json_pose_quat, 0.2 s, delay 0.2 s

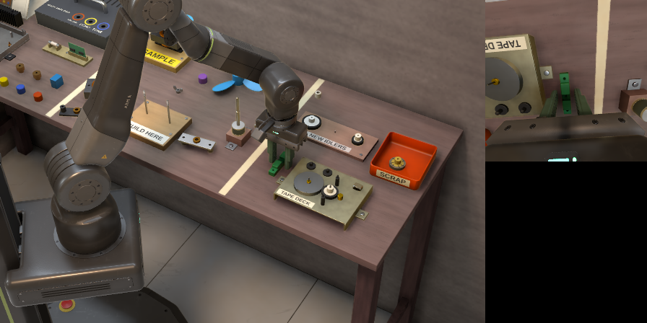R 517 74 14, 0 0 -100, -76 65 0, 32. Base. Camera 251 -1252 1341, 9 71 -70, 99 -15 -2
{"arm": {"position": [0.517, 0.074, 0.014], "rotation": [0.002, 0.417, -0.909, -0.001], "gripper": 0.032}, "base": [0.000, 0.000, 0.000]}

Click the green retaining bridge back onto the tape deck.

{"arm": {"position": [0.517, 0.073, 0.014], "rotation": [-0.001, 0.417, -0.909, 0.000], "gripper": 0.000}}
